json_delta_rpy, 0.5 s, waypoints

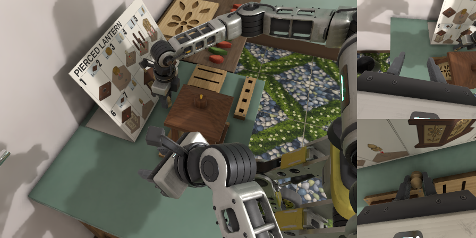R 552 -93 42, 1 0 -100, -5 -100 0, 29. L 444 245 267, 67 -20 -71, -29 -96 0, 54. Base. Camera 310 463 746, 20 -56 -80, -95 -31 -2

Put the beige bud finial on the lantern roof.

{"right": {"position": {"x": -4.7, "y": 32.2, "z": 135.7}, "rotation": {"roll": -0.2, "pitch": 0.3, "yaw": 34.1}, "grip": 0.00}, "left": {"position": {"x": -0.1, "y": 0.0, "z": 0.1}}, "base": {"forward": -0.2, "left": 0.0, "turn_left": 0.0}}
